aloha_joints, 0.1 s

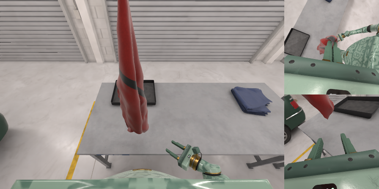R joints -20 32 -27 86 -45 30 40, 285 -166 1005, 63 70 -34, 75 -67 0, 50. L joints 129 37 -80 90 164 -98 18, 370 65 1696, 11 -63 -77, -98 -17 0, 2. Torso joints 647. Base. Head 0 49. Camera 90 0 1683, 66 0 -75, 0 -100 0
[2.247, 0.643, -1.399, 1.578, 2.865, -1.705, 0.308, 0.02, -0.349, 0.557, -0.465, 1.508, -0.791, 0.516, 0.701, 0.45, 0.647, 0.000, 0.000, 0.000, -0.002, 0.850]

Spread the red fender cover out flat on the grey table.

[2.246, 0.644, -1.398, 1.577, 2.865, -1.704, 0.307, 0.00, -0.350, 0.557, -0.465, 1.508, -0.791, 0.517, 0.701, 0.45, 0.647, 0.000, 0.000, 0.000, -0.005, 0.850]
